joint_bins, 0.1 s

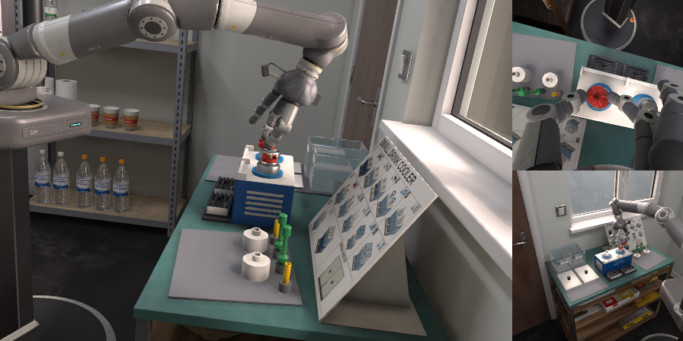R joints -10 62 45 44 -86 136 -136, 629 274 226, -34 -19 -92, -58 82 4, 35, tips 0 -31 176, 30 108 169, 0 27 178, -30 109 169. Torso joints 729. Base. Camera 1107 -781 507, -41 86 -31, 88 46 11

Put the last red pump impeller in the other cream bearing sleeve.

121 131 130 121 135 127 155 34 128 128 128 128 128 128 128 128 128 128 128 128 128 128 128 128
